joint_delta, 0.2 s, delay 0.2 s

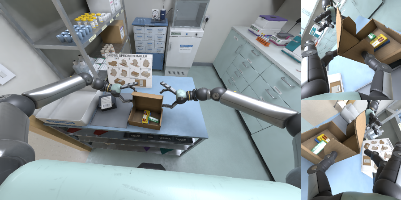R joints 66 52 -89 96 -21 32 92, 552 -45 1032, 6 93 -35, 64 23 73, 70, tips 0 -45 145, 23 102 129, 0 43 146, -23 103 129. L joints 66 54 -83 80 -42 52 73, 566 161 1027, -4 -93 -36, -60 31 -73, 55, tips 0 37 145, 23 -92 138, 0 -36 146, -23 -90 139. Torso joints 828. Base. Head 5 52. Camera 133 6 1547, 61 5 -79, 8 -100 0

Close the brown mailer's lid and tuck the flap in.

R562456472462409515502499t500500500i500501500m500500500r500500500 L580448430458416500472495t500496500i500494495m500501500r500493495 B500500500 E499500
